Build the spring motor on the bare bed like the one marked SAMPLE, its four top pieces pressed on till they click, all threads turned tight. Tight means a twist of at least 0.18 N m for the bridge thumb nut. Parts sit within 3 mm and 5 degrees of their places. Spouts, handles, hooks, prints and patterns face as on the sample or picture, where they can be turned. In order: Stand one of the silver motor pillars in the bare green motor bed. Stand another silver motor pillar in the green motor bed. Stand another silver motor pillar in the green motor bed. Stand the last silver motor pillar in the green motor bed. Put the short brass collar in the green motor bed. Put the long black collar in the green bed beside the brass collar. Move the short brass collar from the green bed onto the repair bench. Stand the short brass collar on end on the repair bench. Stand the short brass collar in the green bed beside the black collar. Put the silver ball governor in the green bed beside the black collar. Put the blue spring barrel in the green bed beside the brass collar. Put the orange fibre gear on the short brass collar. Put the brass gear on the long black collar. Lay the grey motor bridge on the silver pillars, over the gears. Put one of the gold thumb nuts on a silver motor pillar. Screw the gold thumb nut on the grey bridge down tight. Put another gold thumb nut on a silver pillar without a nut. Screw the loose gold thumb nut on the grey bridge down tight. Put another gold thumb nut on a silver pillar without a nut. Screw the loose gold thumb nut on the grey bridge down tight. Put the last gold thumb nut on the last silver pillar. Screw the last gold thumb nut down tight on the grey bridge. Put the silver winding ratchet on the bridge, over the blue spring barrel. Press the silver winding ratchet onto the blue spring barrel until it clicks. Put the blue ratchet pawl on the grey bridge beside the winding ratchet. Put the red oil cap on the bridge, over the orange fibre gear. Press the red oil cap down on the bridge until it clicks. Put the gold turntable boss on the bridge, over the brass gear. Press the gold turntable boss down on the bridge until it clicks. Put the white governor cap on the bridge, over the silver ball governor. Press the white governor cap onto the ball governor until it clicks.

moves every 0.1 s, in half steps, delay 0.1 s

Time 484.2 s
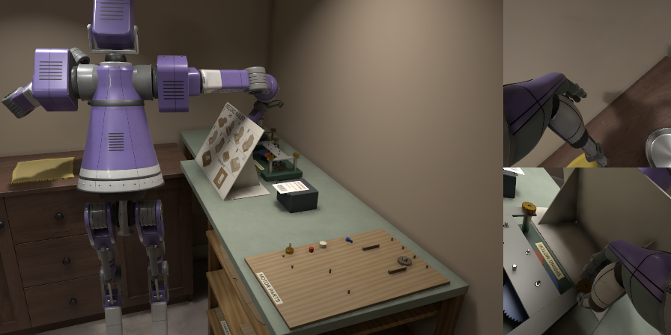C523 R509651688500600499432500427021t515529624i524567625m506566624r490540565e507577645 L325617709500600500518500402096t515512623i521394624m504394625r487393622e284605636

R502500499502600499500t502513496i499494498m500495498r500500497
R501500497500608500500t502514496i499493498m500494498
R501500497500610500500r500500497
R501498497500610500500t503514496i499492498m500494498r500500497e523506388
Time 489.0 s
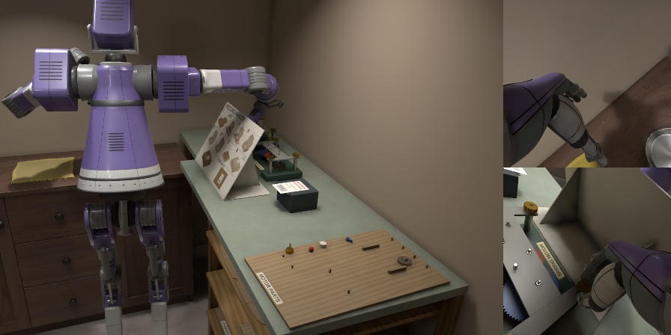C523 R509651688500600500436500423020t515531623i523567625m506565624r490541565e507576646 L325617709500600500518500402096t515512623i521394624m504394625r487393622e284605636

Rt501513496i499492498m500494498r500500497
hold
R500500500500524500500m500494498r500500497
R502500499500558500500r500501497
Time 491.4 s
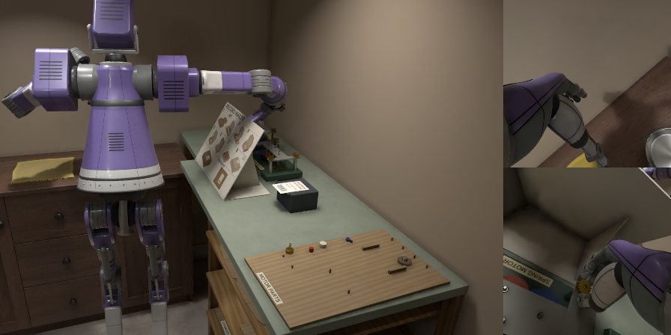C523 R509651688500600501407500462022t515528624i524566625m506566624r490542556e510577637 L325617709500600500518500402096t515512623i521394624m504394625r487393622e284605636

R500502500499436498500t501500500i500501500m500501500r500498510
R500502500497468499500t501507498i500497499m500498499r500499508
R500502500499514498500t501514496i499493498m500494498r500500501
R502500499499556498500t501516496i499492498m500492498
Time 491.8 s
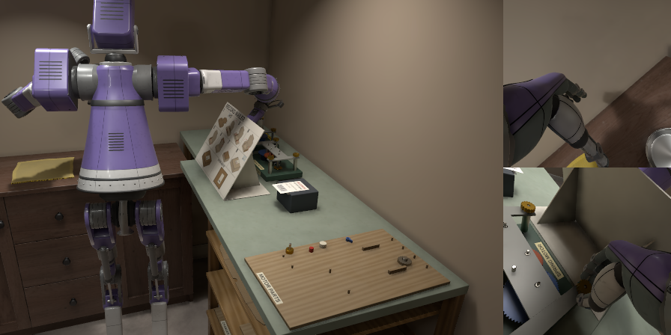C523 R509651688500600500434500425022t515529624i524567625m506566624r490540564e507577645 L325617709500600500518500402096t515512623i521394624m504394625r487393622e284605636

R502500499500586500500i499492498
R502500499500600500500t503512497i499493498m500496499r500500497
R501500497502608499500t504513496m500495498
R501500497502610499500i498492498r500500497e527506394 Le498500501
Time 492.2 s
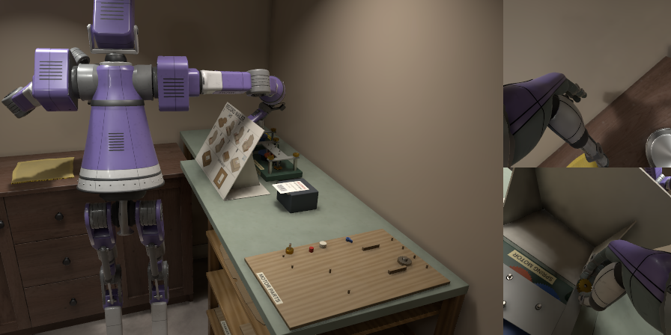C523 R509651688500600499406500467018t514532624i524565625m506564624r490541561e510577637 L325617709500600500518500402096t515512623i521394624m504394625r487393622e284605636

R501500497501610502500r500501497
R499500498501610502500
R499498498503602501500
R499498498503592501500t503512496i499493498r500501499
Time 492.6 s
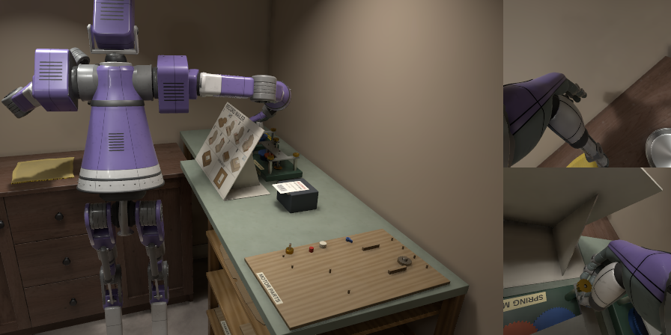C523 R509651688500600499409501541018t514531623i523566625m506564624r490542557e515578616 L325617709500600500518500402096t515512623i521394624m504394625r487393622e284605636

R499498498503562501500t501506498i500497499m500498499
R498498501500530500500t500499500i500501500m500501500r500500501
R498500501500486500500r500499501
R500500500500448500500t501499500i500502500m500501500
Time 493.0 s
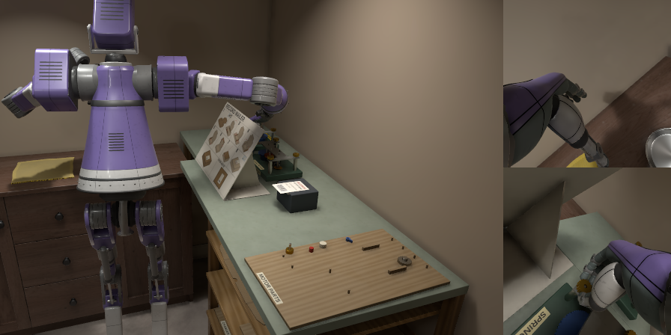C523 R509651688500600500436500577019t514531623i524566625m506564624r490543556e515577604 L325617709500600500518500402096t515512623i521394624m504394625r487393622e284605636

R500500500500416500500i500501500m500501500
R501500502500400500500
R499500503500392500500
R499500503500390500500i500499500
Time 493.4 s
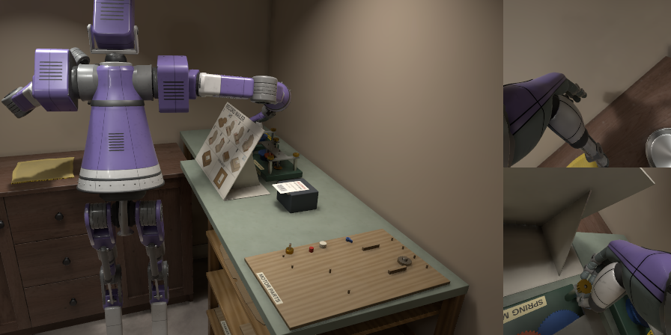C523 R509651688500600500407500538023t515529624i524568625m506566624r490542557e515578617 L325617709500600500518500402096t515512623i521394624m504394625r487393622e284605636

R498502501497388499500
R498502501497392499500m500499500
R498502501497398499500i500499500e472496576
R498500501499410498500t500498501m500501501r500499505
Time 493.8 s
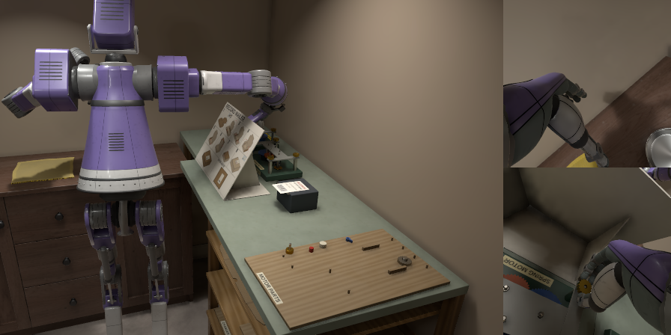C523 R509651688500600500408500461023t515529624i524567625m506566624r490542557e510577637 L325617709500600500518500402096t515512623i521394624m504394625r487393622e284605636

R500500500499436498500t500499500i500501500r500499509
R500500500499468498500t501506499i500497500m500498500r500499506
R502502499499514498500t501514497i499493499m500494498r500501500
R502502499500556500500t501516495i499492498m500492497r500500497
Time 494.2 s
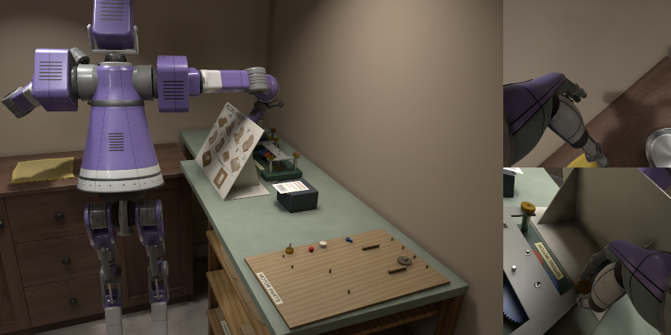C523 R509651688500600500435500424023t515528624i524567625m506566625r490540565e507577645 L325617709500600500518500402096t515512623i521394624m504394625r487393622e284605636

R502500499500588500500t501514496i499492498m500494498r500500497
R502500499502602499500t503515496i499491498m500494498r500500497
R501500497502610499500
R501500497500610500500t504512497i499493498r500500497e524504398
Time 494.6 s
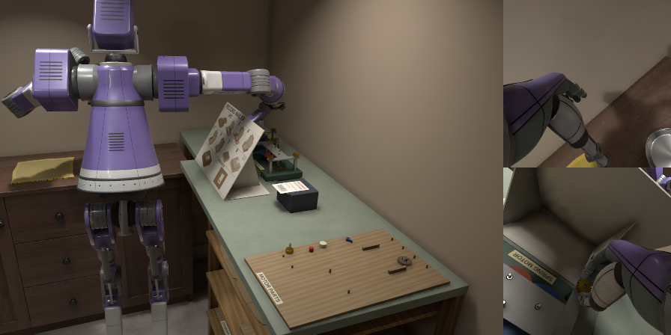C523 R509651688501600500406500466018t514531623i524565625m506564624r490541561e511577637 L325617709500600500518500402096t515512623i521394624m504394625r487393622e284605636

R501500497501610502500t504514496i498492498r500501497e519512390 Le501504502
R501500497503610501500i498493498
R499500498503600501500t504513496r500501498
R499500498501592502500t503512497i499493498m499495499r500501499
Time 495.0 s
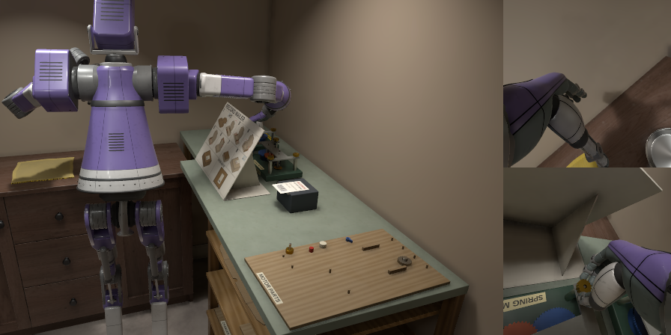C523 R509651688501600499409501541018t514531624i524565625m507564624r490542557e515579615 L325617709500600500518500402096t515512623i521394624m504394625r487393622e284605636

R499500498501564502500t501505498i500497499m500498499
R499500498502530499500t500499500i501500500m500501500r500500501
R500500500502486499500i500501500r500499501
R500500500500448500500t501499500i500502500m500502500
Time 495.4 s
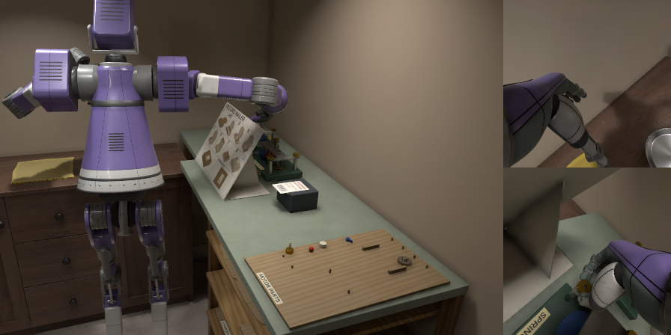C523 R509651688500600500437500578020t513530624i524566625m506564625r490543557e515577604 L325617709500600500518500402096t515512623i521394624m504394625r487393622e284605636

R499502503500416500500t501498500i499502500
R499502503500398500500
R499500503500392500500t500499500
R499498503499388498500
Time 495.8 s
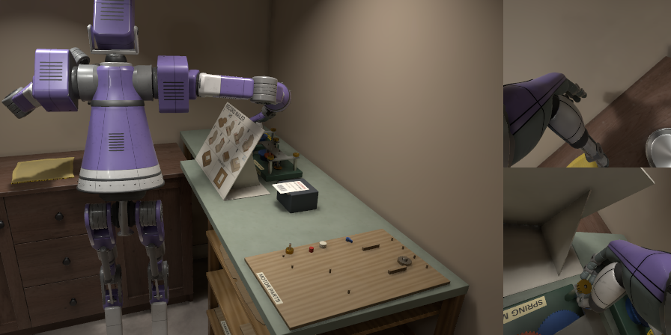C523 R509651688500600500407500538024t514528624i524568625m506567625r490542557e515578616 L325617709500600500518500402096t515512623i521394624m504394625r487393622e284605636

R498500501497390499500t500499500r500499503
R498502501497390499500m500501500r500499505
R500502500499398498500r500499505e473492575
R501500502499408498500i500498500m500500501r500500506
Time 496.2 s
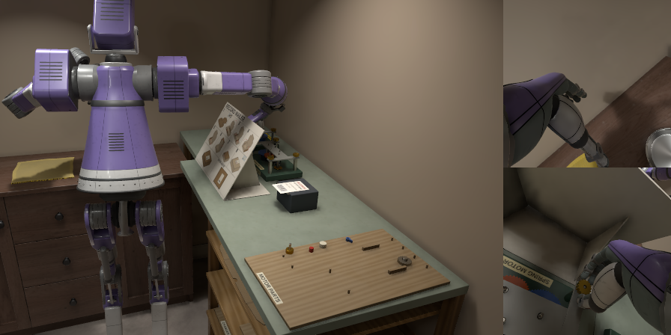C523 R509651688500600500407500462025t514527624i523568626m506567625r490541560e510577637 L325617709500600500518500402096t515512623i521394624m504394625r487393622e284605636

R501498502499436498500t501500500i500499499m500501500r500500504
R499502498497468499500t501505499i500497499m500498499r500500502
Rt501511498i499494499m500495498r500500497
R500502500500498500500t502516496i499492498m500492498r500500497
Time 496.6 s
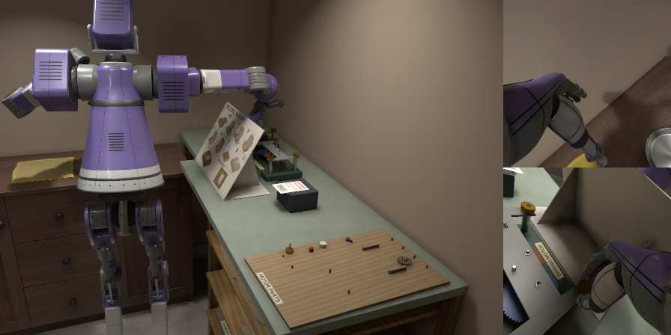C523 R509651688500600500435500424024t515528624i523567625m506567625r490540566e507576645 L325617709500600500518500402096t515512623i521394624m504394625r487393622e284605636

Rt501511497i499494499m500495499r500500497
Rt501512497i499493498m500495499r500500497
Rm499495498
R500500500500524500500t501513496i499492498m499494498r500500497
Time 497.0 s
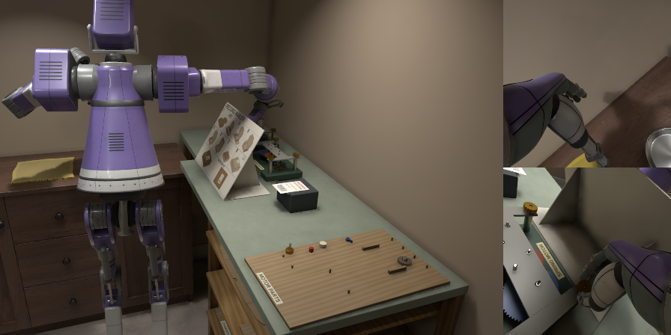C523 R509651688500600500435500424019t515531623i523565625m506565624r490540562e507576645 L325617709500600500518500402096t515512623i521394624m504394625r487393622e284605636

R500502500502558499500t501514496r500501497
R502502499502586499500i499491498
R502500499500600500500t502514496r500501498
R502500499500608500500r500501498
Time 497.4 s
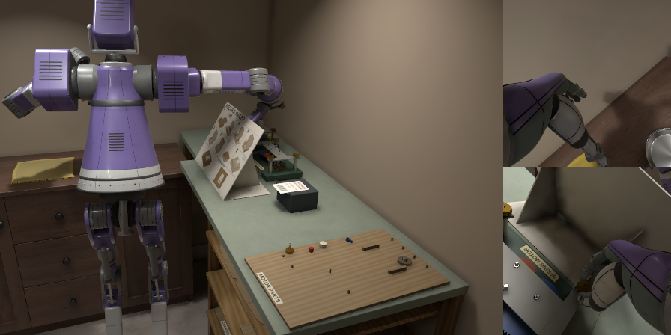C523 R509651688500600500418500443018t514531623i524565625m506563624r490541558e509577640 L325617709500600500518500402096t515512623i521394624m504394625r487393622e284605636

R502502499502610499500t503514496
R502502499503610501500e521512389
R500500500503610501500
R500500500503602501500e503512395
